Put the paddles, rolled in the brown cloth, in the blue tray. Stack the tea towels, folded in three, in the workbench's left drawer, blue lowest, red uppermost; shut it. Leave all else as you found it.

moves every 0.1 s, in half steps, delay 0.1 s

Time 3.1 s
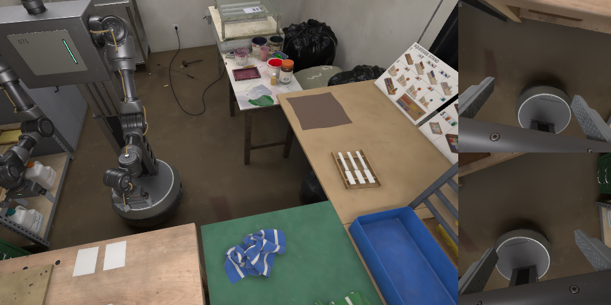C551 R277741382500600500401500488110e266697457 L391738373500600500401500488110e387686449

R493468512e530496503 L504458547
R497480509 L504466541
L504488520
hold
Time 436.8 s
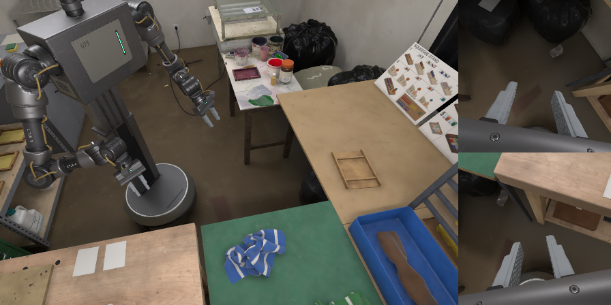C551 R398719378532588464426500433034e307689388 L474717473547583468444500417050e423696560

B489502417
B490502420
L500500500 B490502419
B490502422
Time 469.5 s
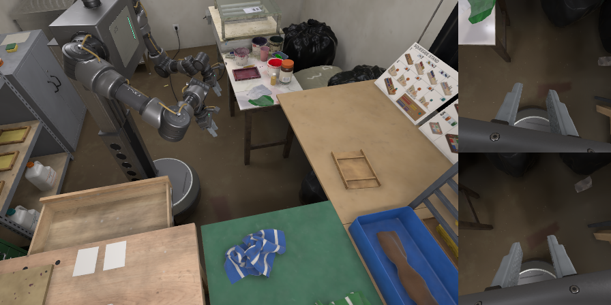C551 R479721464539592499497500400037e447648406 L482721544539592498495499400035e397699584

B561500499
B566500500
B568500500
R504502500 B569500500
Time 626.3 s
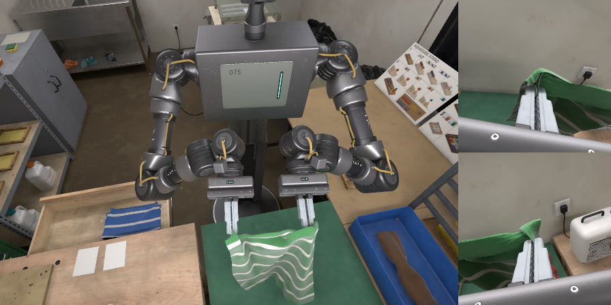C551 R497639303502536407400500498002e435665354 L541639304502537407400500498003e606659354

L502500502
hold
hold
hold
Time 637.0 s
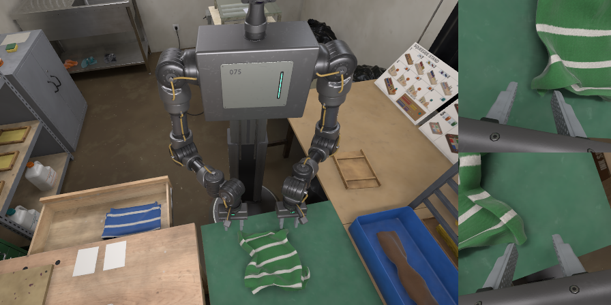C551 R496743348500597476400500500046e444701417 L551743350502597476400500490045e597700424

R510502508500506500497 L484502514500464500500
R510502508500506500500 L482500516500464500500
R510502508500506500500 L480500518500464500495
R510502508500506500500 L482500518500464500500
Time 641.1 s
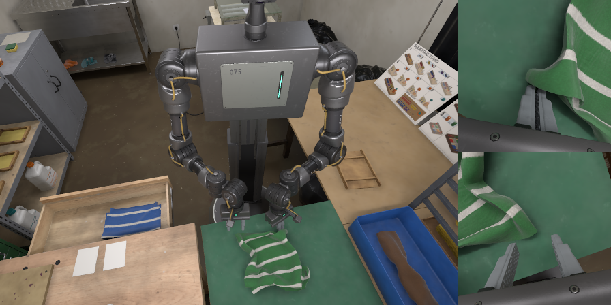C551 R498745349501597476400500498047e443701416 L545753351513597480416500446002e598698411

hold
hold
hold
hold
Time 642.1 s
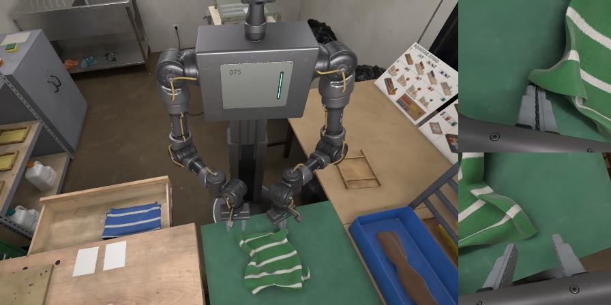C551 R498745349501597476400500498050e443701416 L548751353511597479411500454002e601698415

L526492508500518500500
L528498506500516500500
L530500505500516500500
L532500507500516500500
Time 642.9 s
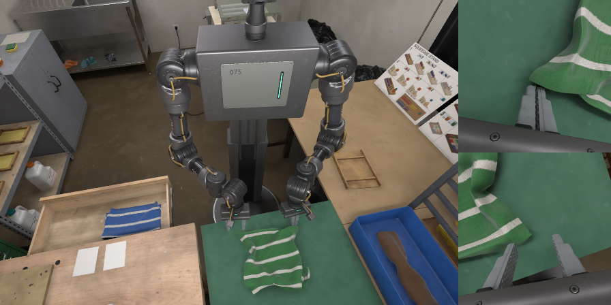C551 R498745349501597476400500498050e443701416 L560750356505597477403500476002e604699429

L530500505498516500500
L528500506500514500500
L518500504500508500500
hold
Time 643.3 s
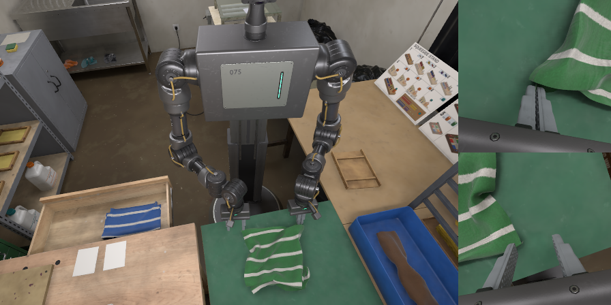C551 R498745349501597476400500498050e443701416 L566750357503597477401500487002e602699438

R500500500 L502500498
hold
hold
L500500488
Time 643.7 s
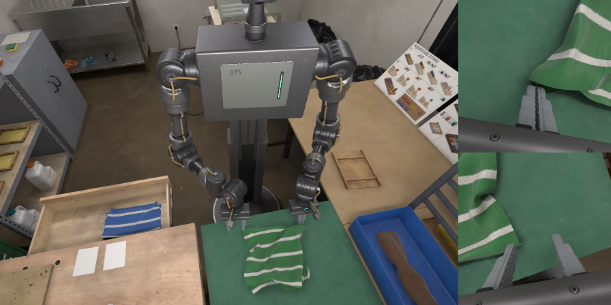C551 R498745349500597476400500498050e443701416 L566750357503597477401500488002e601699439

L502500474
L503500468
L503502468
L505502468
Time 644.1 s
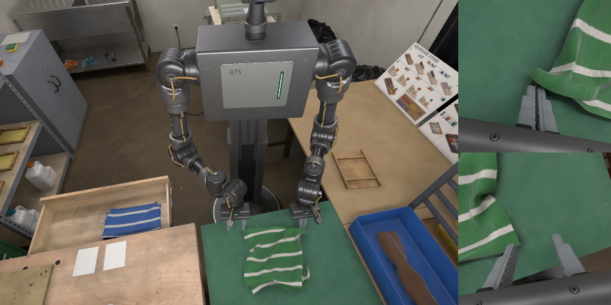C551 R498745349501597476400500498050e443701416 L567751351503597477401500488002e596700435

L503500468
L503500470
L504500472500500500511
L504498480
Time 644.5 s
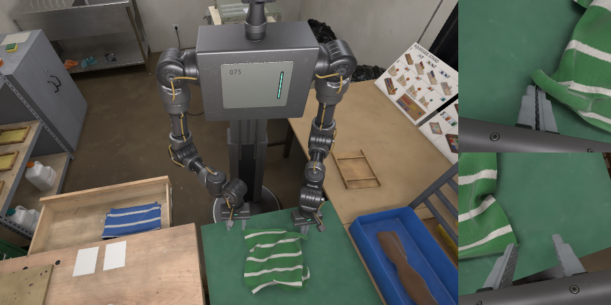C551 R498745349500597476400500498050e443701416 L568751344503597477401500488002e593701430

L504500492500500500523
L504498498
L504496500500500500508
L502486502
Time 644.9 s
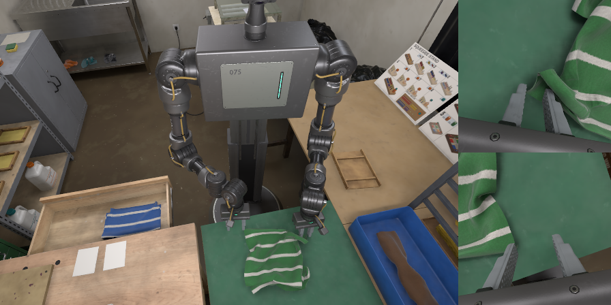C551 R498745349500597476400500498050e443701416 L569751343503597477401500487031e592701429

L500474504500500500507
L500468506
R502500502 L498470510500500500503
R510500506500498500500 L492482526
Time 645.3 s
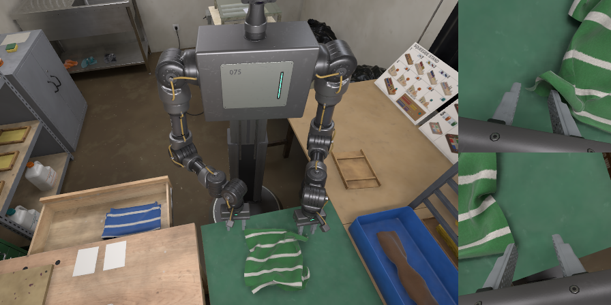C551 R498745349501597476400500498050e443701416 L569745344503597477401500487043e592701430

R520500512500496500500 L483494542500500498504
R526498514500496500500 L481500548
R526498514500496500500 L481500548500500500503
R524500514500494500500 L479500550
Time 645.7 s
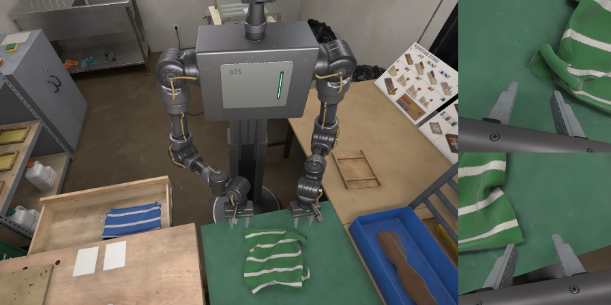C551 R502744351501597476400500495050e444700415 L565743352504597477401501487050e598700433

R522502514 L481500546
R514500508 L490500528
hold
L498502500
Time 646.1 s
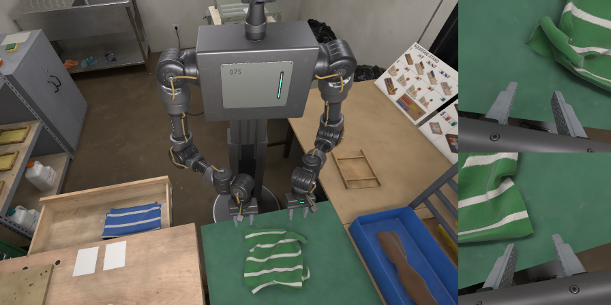C551 R506745354501597476400500493050e444700414 L563743360503597476401500487050e605698436

hold
hold
hold
R510500484500500500491 L508504478502512500500
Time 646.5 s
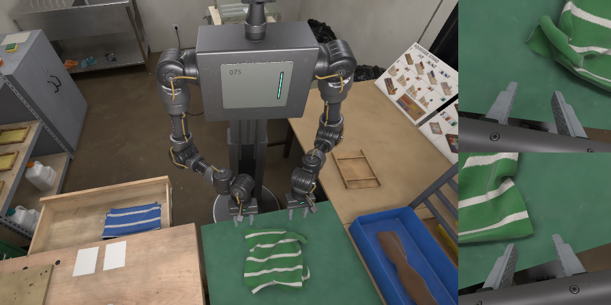C551 R506745354502597476400500493050e444700414 L562744360503597477401500487050e604699436

R519498466500502500484 L517510458506522500500
R523498456500504500500 L519514450508526500500
R521498458500504500486 L519514448508526498500
R523498460500504500500 L521514448508526498500
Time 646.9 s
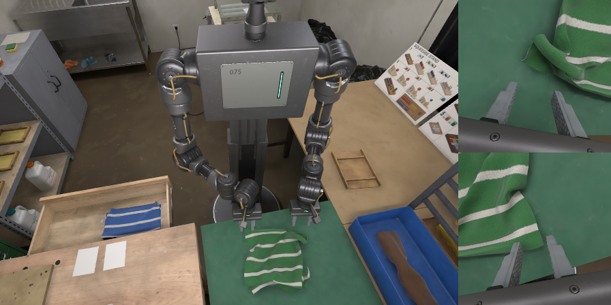C551 R510744347501597476400500495028e449700409 L566746352499598481400500503050e590701437

R521500464500504500500 L521514454508524500500
R514514476 L512518472504514500500
R504532488 L504522492
R500540498 L502524500
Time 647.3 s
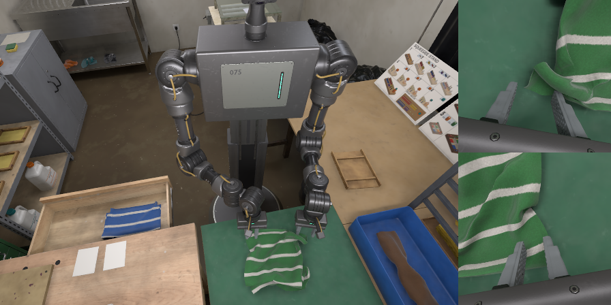C551 R513748340500597476400500497025e454698403 L569751344497599485401500517050e580702429

R500536500 L500522502
R500522498
L500504500
L500502500
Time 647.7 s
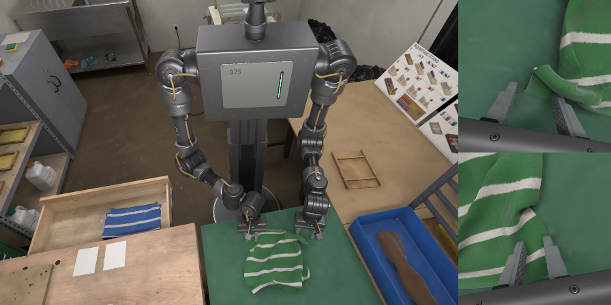C551 R513753340501597476400500497025e453698402 L569753344498599485401500516050e581702429

hold
hold
R500500494 L496502500500500500493
R500500490 L492500502500500500486
R500500486 L490500502
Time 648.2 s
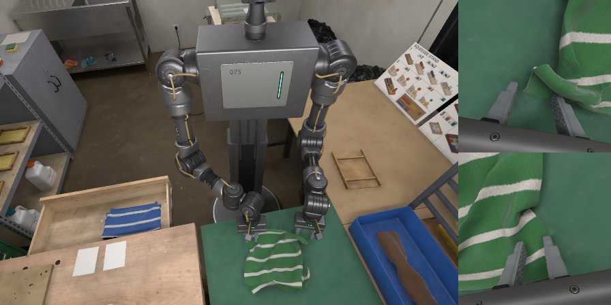C551 R513753339501597476400500497025e453698401 L568753344497599485401500516036e581702429

R500500486 L494502500500500498490
R502500486 L492502500500500500490
R502500488 L494502502500500500493
R502500486 L492502502
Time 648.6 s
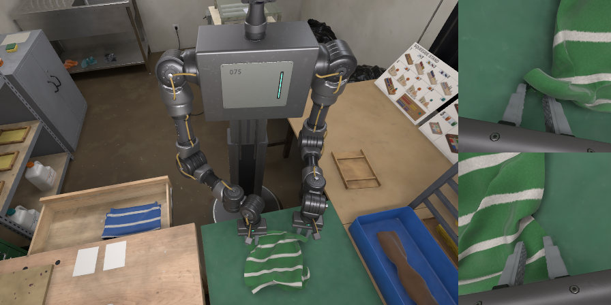C551 R514753336501597476400500497025e455698400 L566753344497599485401500516020e582702429

R500500486 L492502502500500500493
R500500486 L490502502
R500500486 L492502502500500500494
R502500488 L492502502500500500494
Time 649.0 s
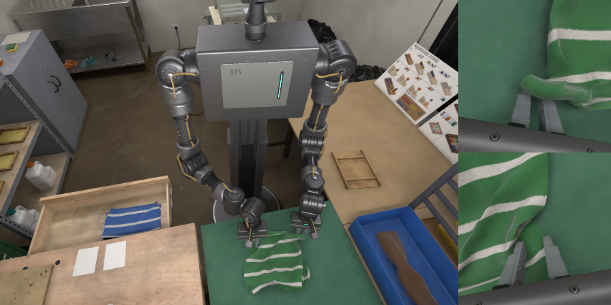C551 R514753333501597476400500497025e456697398 L564753345497599485401500517003e582702429

R500500488 L492502500
R500500488
R500500488
R500500492
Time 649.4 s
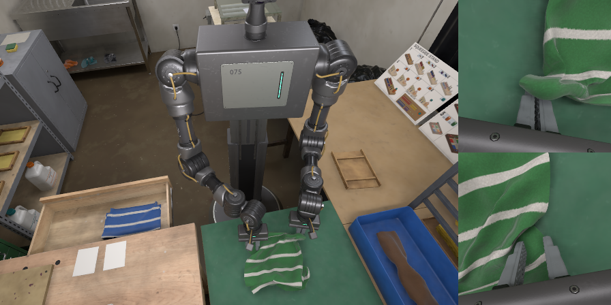C551 R514753331501597476400500497025e457696397 L564753345498599485401500516003e583702429

R500500496
hold
hold
R500486502500500500503
R498472504500500500506
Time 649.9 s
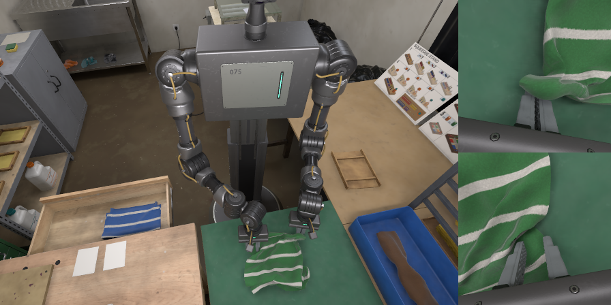C551 R514753330501597476400500497025e457696396 L564753345498599485401500516003e583702429

R500466506
R498468508500500500506
R494484522502498500500
R487502538504494500506
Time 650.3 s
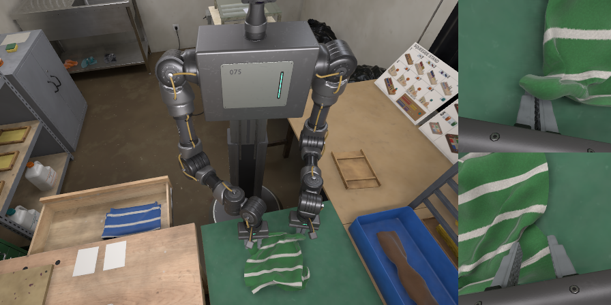C551 R514746331501597476400500497037e458697398 L564753345498599485401500516003e583702429

R485510546504490500500
R485510544504490500506
R483510544504492500500
R485510542502492500500
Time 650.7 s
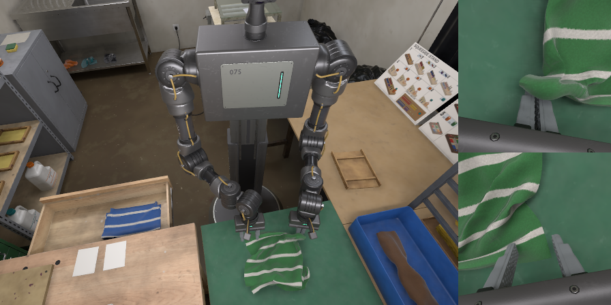C551 R511747340502598479400500491049e455699406 L564753345498599485401500516003e583702429

R492516526502494502500
R498522508
R500524498 L498502500
R500522500
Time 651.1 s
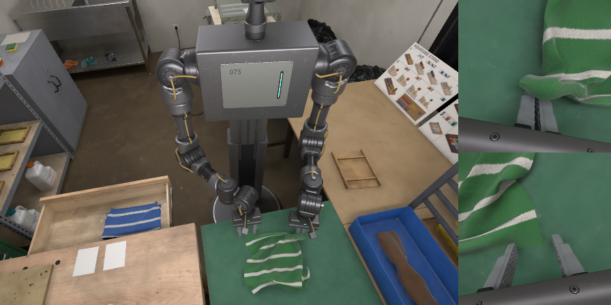C551 R509751346502598480401500487049e452700410 L563753345498599485401500516003e583702429

R500512500
hold
hold
hold
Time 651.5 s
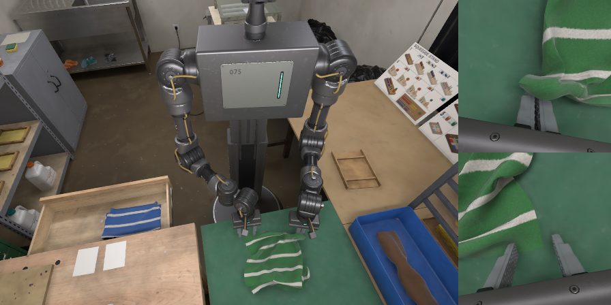C551 R509753346502598480401500487049e451700409 L563753345498599485401500516003e583702429

R502502500500500500493
R506502502500500500486
R510502502
R512502500500500500478
R508502500
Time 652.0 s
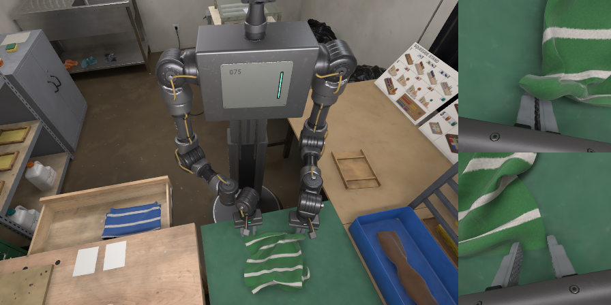C551 R511753346503598480401500487027e452700409 L563753345498599485401500516003e583702429

R506502500500500500492
R508502500
R508502500500500500492
R510502500
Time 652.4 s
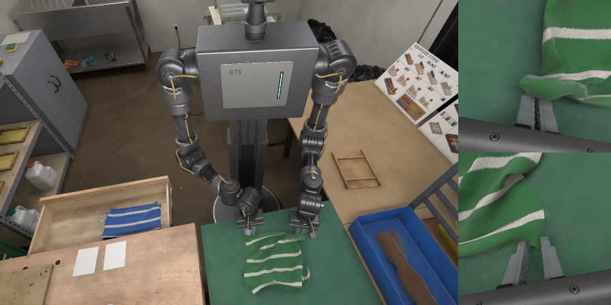C551 R512753346503598480401500487013e453700408 L563753345498599485401500516003e583702429

R508502500500500500494
R510502500500500500494
R508502500
R506502500
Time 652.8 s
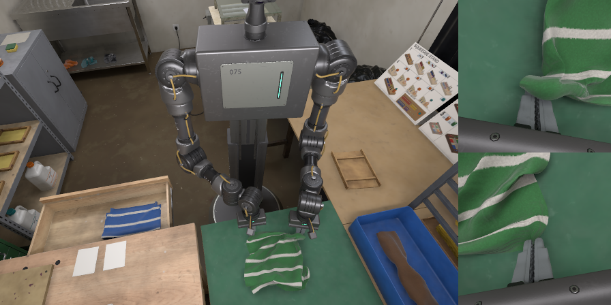C551 R514753347502598480401500487003e453699407 L563753345498599485401500516003e583702429

hold
hold
R500482496498508500500 L500480500496492500500
R500462492494514500500 L502460498488482502500
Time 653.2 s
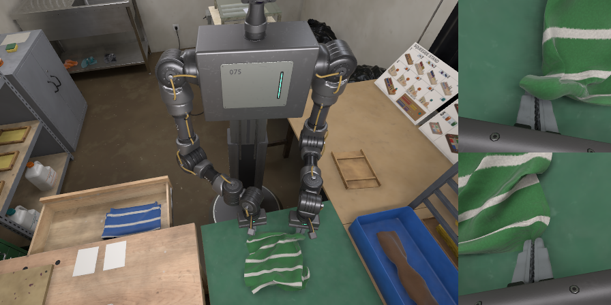C551 R514753347502598480401500488003e454699407 L563753345498599485401500516003e583702429

R500452490492516498500 L504452498486478502500
R498450492492516498500 L502452498486480502500
R498446486488510500500 L502446492484488502500
R498442480484502500500e488492474 L504442486484496500500
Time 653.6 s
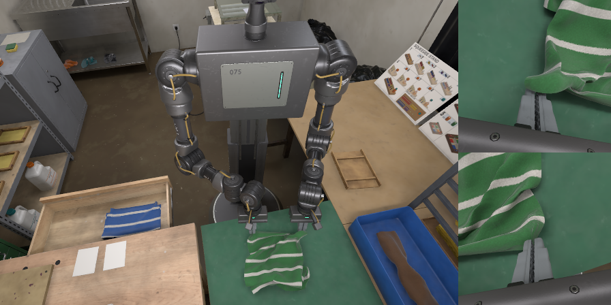C551 R514741344500596472400500500003e451698403 L564741344500596472400500500003e593701430

R498442478484498500500e488492474 L506442482484498500500
R498440478484498500500e487492470 L506440482484498500500
R500440480484498502500e487490468 L504438482484498500500
R500444482484498502500 L504442484484498500500
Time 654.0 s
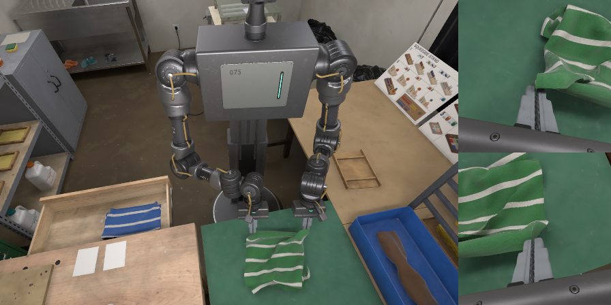C551 R514727339501592460400500498003e448697397 L565727340501592461400500499003e601700427

R498466488 L502466490
R500488496498500500500
R500498500 L500500500
L500500502498500500500
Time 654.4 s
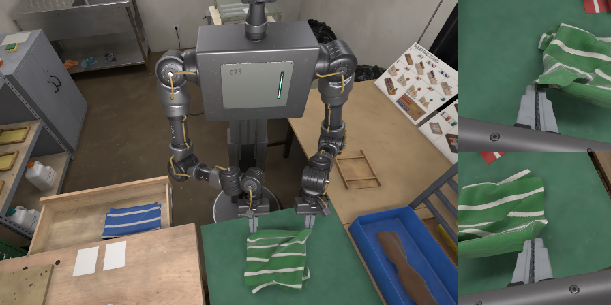C551 R514723338501590457400500498003e447696394 L565723339501590457400500498003e603699425

hold
hold
hold
R494468486492500500500 L494468486492500500500
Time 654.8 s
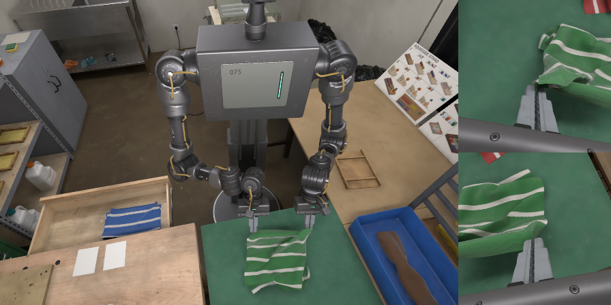C551 R514723338501590457400500498003e447696394 L566723339501590456400500498003e605699425

R488434472482500500500 L490434472484500500500
R487422468480500500500 L489420466480500500500
R485422466480500500500 L489420466480500500500
R485420466480500500500 L489420468480500500500
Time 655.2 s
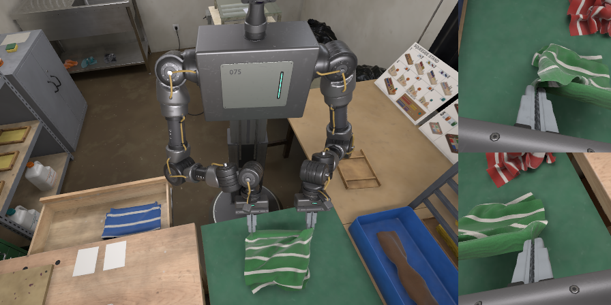C551 R512710332501584446400500498003e445693389 L563709333501584446400501498003e609697417

R487422470482500500500 L489422470482500500500e497492452
R487420470480500500500 L489420468480500502500
R487420468480500500500 L487420468480500502500
R483420466480502500500 L485420468480500500500
